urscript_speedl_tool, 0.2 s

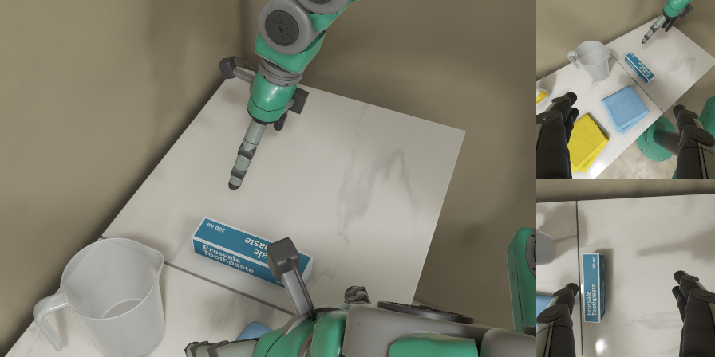R -20 604 599, -23 97 2, 36 7 93, 126, tips 0 -75 146, 12 74 147, -12 74 147. L 11 451 225, -23 80 56, 91 -3 42, 126, tips 0 75 145, 12 -74 147, -12 -74 147. Camera 1624, 0 75 66, 100 0 0

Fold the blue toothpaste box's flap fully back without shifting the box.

speedl(in_tool([-0.006, -0.105, 0.003, -0.11, 0.17, 0.35]), a=5) # right
rq_move(0) # right
set_thumb([0.000, 0.000, 0.000]) # right
set_index([0.000, 0.000, 0.000]) # right
set_middle([0.000, 0.000, 0.000]) # right
speedl(in_tool([0.000, 0.000, 0.000, 0.00, 0.00, 0.00]), a=5) # left
rq_move(0) # left
set_thumb([0.000, 0.000, 0.000]) # left
set_index([0.000, 0.000, 0.000]) # left
set_middle([0.000, 0.000, 0.000]) # left
